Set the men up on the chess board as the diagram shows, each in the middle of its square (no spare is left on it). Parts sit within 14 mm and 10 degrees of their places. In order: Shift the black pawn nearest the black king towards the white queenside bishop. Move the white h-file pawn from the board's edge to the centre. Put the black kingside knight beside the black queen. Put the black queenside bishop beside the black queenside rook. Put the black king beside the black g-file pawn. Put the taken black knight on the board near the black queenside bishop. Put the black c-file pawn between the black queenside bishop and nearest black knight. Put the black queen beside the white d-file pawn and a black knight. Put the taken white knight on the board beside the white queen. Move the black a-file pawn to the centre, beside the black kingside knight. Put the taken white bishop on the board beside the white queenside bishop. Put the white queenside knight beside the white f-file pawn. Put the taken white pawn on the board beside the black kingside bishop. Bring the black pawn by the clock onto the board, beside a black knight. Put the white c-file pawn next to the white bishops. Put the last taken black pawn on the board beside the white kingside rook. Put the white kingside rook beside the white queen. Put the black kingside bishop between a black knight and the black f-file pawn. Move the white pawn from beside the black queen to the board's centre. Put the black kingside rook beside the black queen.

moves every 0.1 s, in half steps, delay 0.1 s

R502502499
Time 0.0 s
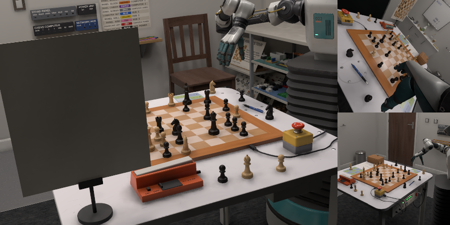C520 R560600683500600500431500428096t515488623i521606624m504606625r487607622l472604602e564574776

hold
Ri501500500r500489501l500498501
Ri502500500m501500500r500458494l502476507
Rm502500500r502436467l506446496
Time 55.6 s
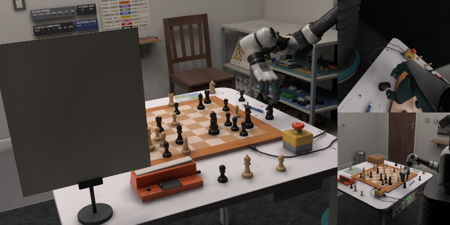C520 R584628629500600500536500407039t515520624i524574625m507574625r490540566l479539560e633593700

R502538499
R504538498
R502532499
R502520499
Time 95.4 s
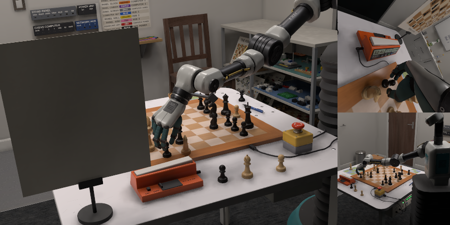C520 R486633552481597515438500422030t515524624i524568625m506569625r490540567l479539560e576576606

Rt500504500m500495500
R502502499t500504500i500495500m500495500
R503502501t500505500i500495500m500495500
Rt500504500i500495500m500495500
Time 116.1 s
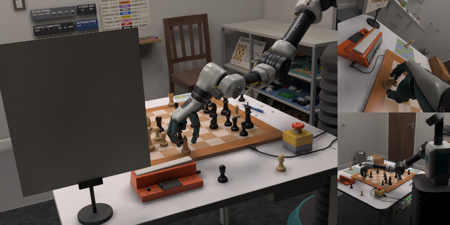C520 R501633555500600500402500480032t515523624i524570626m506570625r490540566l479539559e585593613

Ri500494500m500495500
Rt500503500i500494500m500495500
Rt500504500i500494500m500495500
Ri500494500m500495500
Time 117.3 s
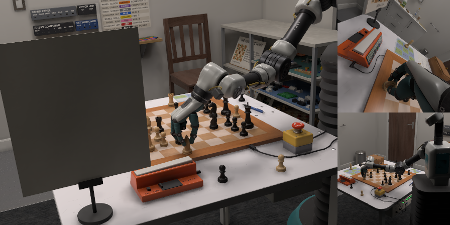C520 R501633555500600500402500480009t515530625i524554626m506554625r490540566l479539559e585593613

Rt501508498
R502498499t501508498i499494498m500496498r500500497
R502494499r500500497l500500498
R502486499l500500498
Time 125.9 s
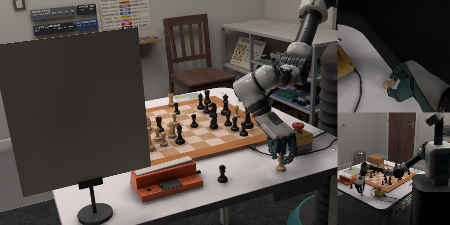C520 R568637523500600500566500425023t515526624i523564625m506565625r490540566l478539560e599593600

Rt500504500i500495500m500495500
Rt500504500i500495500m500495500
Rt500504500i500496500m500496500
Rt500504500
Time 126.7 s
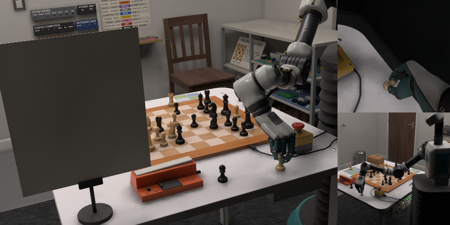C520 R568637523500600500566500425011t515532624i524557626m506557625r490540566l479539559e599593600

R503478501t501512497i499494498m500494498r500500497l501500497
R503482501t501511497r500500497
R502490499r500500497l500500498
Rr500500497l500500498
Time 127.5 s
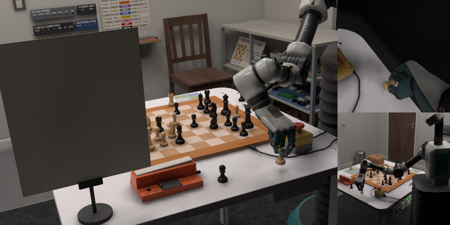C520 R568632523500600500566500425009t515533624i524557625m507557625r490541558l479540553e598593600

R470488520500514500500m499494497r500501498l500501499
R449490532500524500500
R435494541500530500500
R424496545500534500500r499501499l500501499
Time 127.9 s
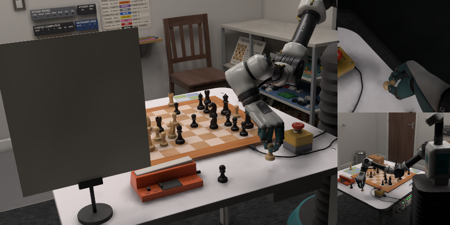C520 R558630529500600500553500415009t515533624i524557625m506557625r490541557l478541552e593595607

R419498548500536500500
R416500551498538501500
R418500551498538501500
R416500551501538502500
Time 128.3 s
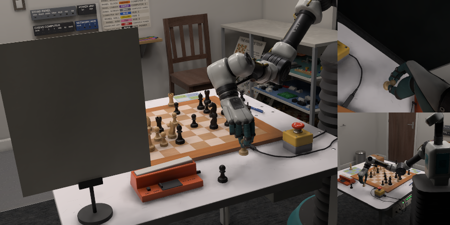C520 R542629539500600500531500405008t515533624i524557625m506557625r490542556l478542551e586595616

R416500551501538502500
R418502551500536500500
R418502551500538500500
R415504550501538502500
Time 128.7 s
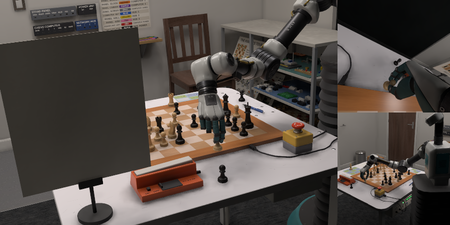C520 R521629551501600500500500400008t515533624i524557625m506557625r490542556l478542551e577592628

R417506549501536502500
R426506545499534503500
R437510540499530503500
R458514528500520500500
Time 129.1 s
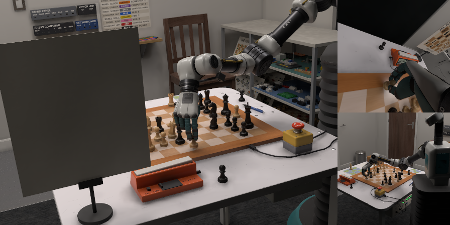C520 R506631560500600500477500403008t515533624i524557625m506557625r490542556l478542551e573589631

R473514517500512500500
R486512508501508502500
R495510504
hold
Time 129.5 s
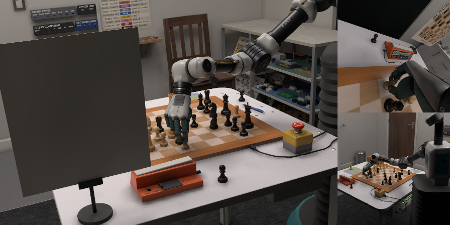C520 R500634563500600500468500405008t515533624i524557625m506557625r490542556l478542551e571588631

hold
hold
R502504499t501508498i499496499m500496499r500501500
Rt500503499i500499499m500499499
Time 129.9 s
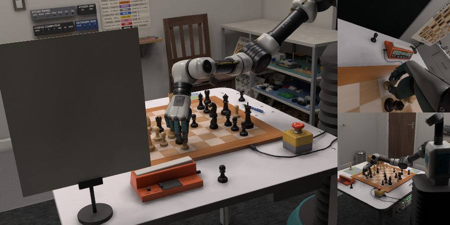C520 R500634563500600500468500405008t515533624i524556625m506556625r490542556l478542551e572588632

Rt500499500i500501500m500501500r500499500
Rt500497500i500504500m500504500r500499500
Rt500496500i500506500m500506500
Rt500490500i501513500m500514500r500499504l500498504
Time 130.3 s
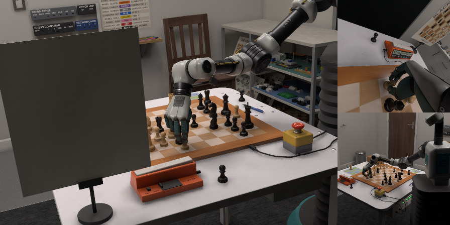C520 R500634563500600500468500405015t515530624i524560625m506560625r490542556l478542551e572588631

Ri500510500m500510500l500499503
R503498501t500496500r500499507l501498506
R504484498t500494500i499508500m500508500l501500503
R505468496r500500504l500500503
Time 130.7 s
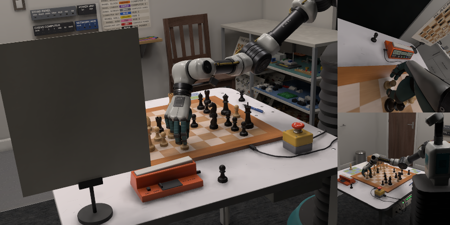C520 R500634563500600500468500405032t515522624i524570625m506570625r490540562l478540556e572588631

R511454482501498502500r500500502l500500502
R520446467502496504500r500500502
R530450445501494508500r500500502
R538462430502494510500l501500501
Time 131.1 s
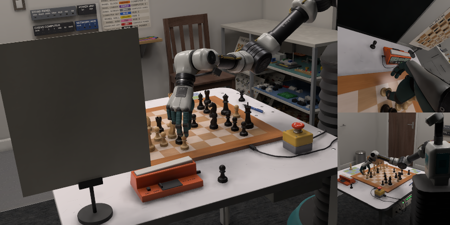C520 R503622556497600501471500404044t515518624i524576625m506576625r490540565l478540558e572587627

R544474418503492512500
R547484415503492512500
R547494415503492512500l500499501
R545500416503492512500
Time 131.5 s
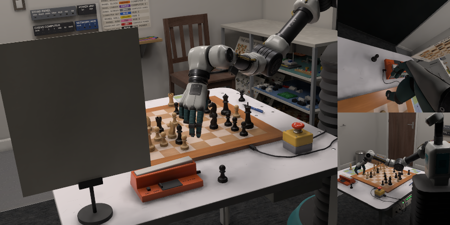C520 R512619538488599503476500403044t515518624i524576625m506576625r490540566l479539559e580587612

R546508418503490512500
R546514418501490513500
R546526418501492513500
R540534429500494511500
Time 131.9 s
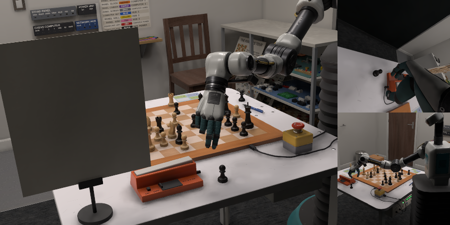C520 R521622520480598504483500402044t515518624i524576625m506576625r490540566l478539560e589583598

R530538451501496508500
R515534476500498504500
R506526493
R504516498
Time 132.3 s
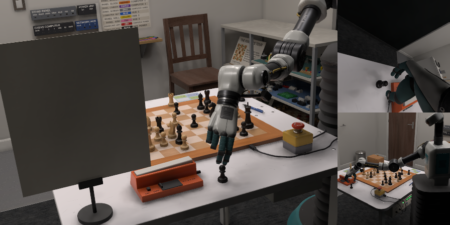C520 R525629512476597504485500401044t515517624i524576625m506576625r490540566l478539560e592580592

R503508501
hold
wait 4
R501502502
hold
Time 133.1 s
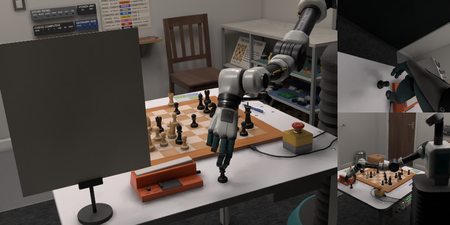C520 R525630512476597503485500401044t515517624i524576625m506576625r490540566l478539560e592580592

hold
hold
R503514501t500505500i500496500m500496500
R503526501
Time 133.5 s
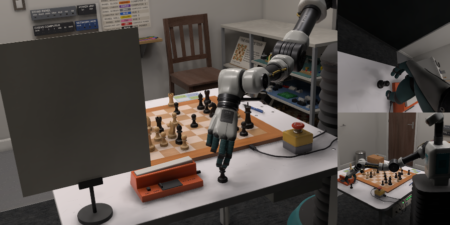C520 R525630513476597503485500401044t515518624i524576625m506576625r490540566l478539560e592580592

R503530501
R502524499t500504500i500496500m500496500
R503518501t500504500
R503510501i500496500m500496500
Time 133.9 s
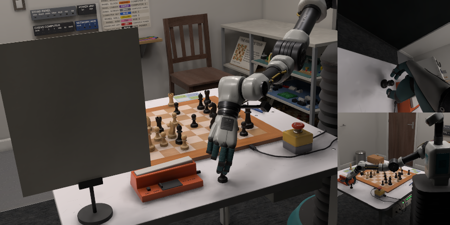C520 R525636513477597504485500401033t515523624i524571625m506571625r490540566l478539560e592579592

R503506501t500504500i500497500m500496500
R502504499t500504500i500497500
Rt500504500i500497500m500496500
Rt500504500i500497501m500496501
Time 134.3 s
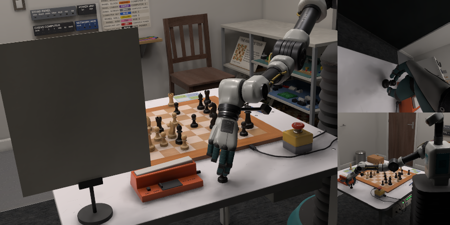C520 R525637513477597504485500401024t515528624i523567625m506567625r490540566l478539560e592578591

R503500501t500504500i500497500
Rt500504500i500496500m500496500
Rt500504500i500494500m500495500
Rt499504500m500495500
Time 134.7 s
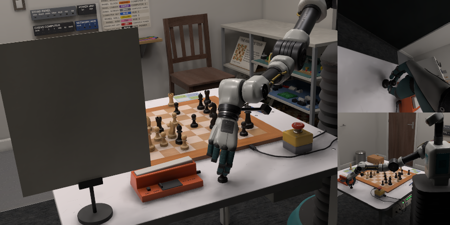C520 R525637513476597503485500401015t516532624i524563625m506562625r490540566l478539560e592578591

R502498499t499504500i500495500m500495500
R500494500t500503499i500499499m500499499
R501486502t501508497i499497498m500497498r500500498l500501498
R501478502t502513495i499496498m500495497r500500497l501500497
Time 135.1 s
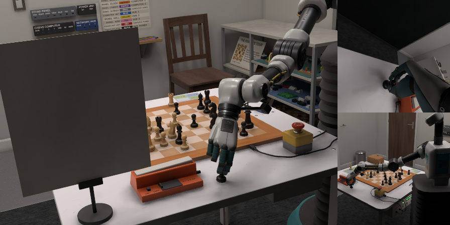C520 R525636513476597503485500401011t515534624i524559625m506560625r490540566l478539560e592579592

R503478501i499495498l501501497
R503480501i499494498m500494497r500500497l501501497
R503490501t501510497r500500497
Rl500500498
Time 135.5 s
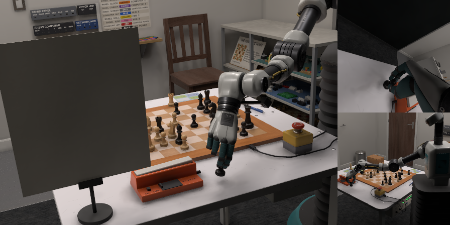C520 R525632513476597503485500401009t516536624i524559625m506559625r490540562l479540556e592580592

Rr500500497l500500498
hold
R503498501i499495499r500501497l500501498
R503488501
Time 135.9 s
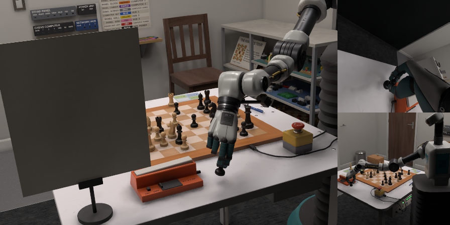C520 R525632513476597503485500401009t516535624i524559625m506559625r490540559l479540553e592580592

R503474501
R501454502r500501498l500501498
R499440503501502502500
R499428503501504502500
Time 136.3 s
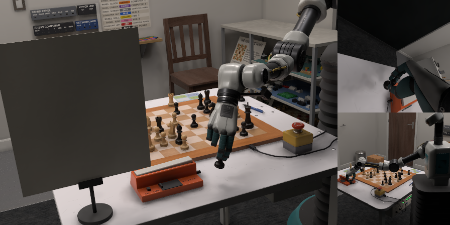C520 R524623513476597504484500401009t516535624i524559625m506559625r490542557l478542551e592580593

R500422504500506500500
R500428504r499501499
R502446504
R503470501
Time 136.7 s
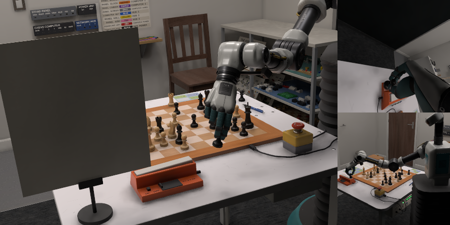C520 R524609514476597504482500402009t516535624i524559625m506559625r490542556l478542551e591579592

hold
hold
hold
hold
B498499501
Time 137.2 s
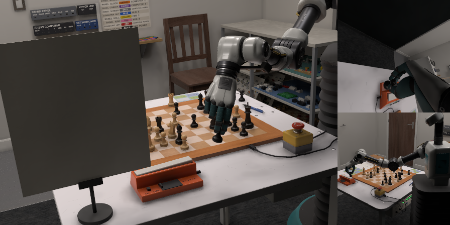C520 R524607514476597504482500402009t516535624i524559625m506559625r489542556l478542551e591577592

B495497502
B491495504
B487493505
B484491506
